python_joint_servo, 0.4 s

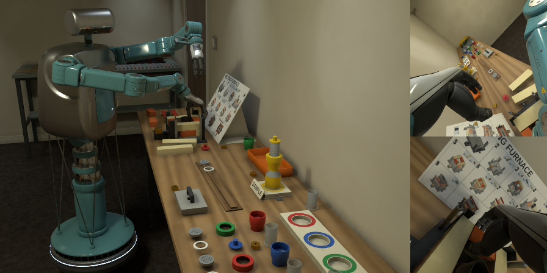R joints 88 -6 -93 66 50 -63 59, 561 129 87, 0 -1 -100, 92 39 0, 35, tips 15 20 125, 21 69 126, 4 71 125. L joints 105 13 -68 61 93 -78 -17, 594 13 333, 5 2 -100, -41 91 0, 49, tips 16 -15 124, 21 -79 125, 4 -79 126. Torso joints 290. Base. Camera 1023 -1893 699, -19 93 -32, 98 20 -1
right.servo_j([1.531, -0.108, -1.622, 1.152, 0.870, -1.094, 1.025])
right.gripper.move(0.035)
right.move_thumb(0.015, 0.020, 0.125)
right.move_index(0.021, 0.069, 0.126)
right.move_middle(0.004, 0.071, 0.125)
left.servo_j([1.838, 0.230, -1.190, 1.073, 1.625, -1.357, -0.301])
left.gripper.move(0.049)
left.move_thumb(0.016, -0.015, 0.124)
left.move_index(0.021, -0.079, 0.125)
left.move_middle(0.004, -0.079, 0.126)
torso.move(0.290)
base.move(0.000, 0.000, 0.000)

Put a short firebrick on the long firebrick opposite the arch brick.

right.servo_j([1.525, -0.108, -1.617, 1.150, 0.863, -1.097, 1.022])
right.gripper.move(0.041)
right.move_thumb(0.015, 0.016, 0.125)
right.move_index(0.021, 0.073, 0.126)
right.move_middle(0.004, 0.074, 0.125)
left.move_thumb(0.016, -0.015, 0.125)
